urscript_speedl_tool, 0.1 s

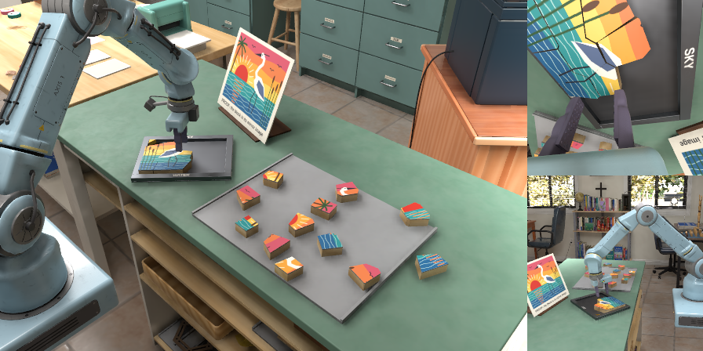R -218 688 1111, -2 99 -10, 12 11 99, 42. Base. Camera 754, 0 59 81, 100 1 0

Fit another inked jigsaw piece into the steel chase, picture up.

speedl(in_tool([-0.125, -0.150, -0.037, -0.09, 0.11, 0.93]), a=5)
rq_move(107)
set_base([0.000, 0.000, 0.00])
